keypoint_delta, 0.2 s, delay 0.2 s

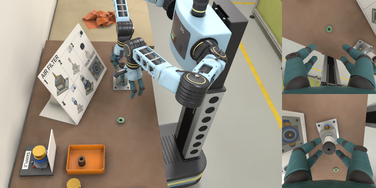R -14 986 1152, 0 100 0, 99 0 -14, 37, tips 19 -27 131, 19 27 131, -19 26 131, -19 -27 131. L 33 903 906, 0 100 0, -51 0 86, 65, tips 19 41 131, 19 -40 131, -19 -40 131, -19 40 131. Base. Camera 1109, 6 72 70, 100 -8 0

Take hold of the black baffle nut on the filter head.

R500499500523500440478500560t500500500i500501500m500500500r500500500 L500500500498500504502500496t500500500i500500500m500500500r500500500
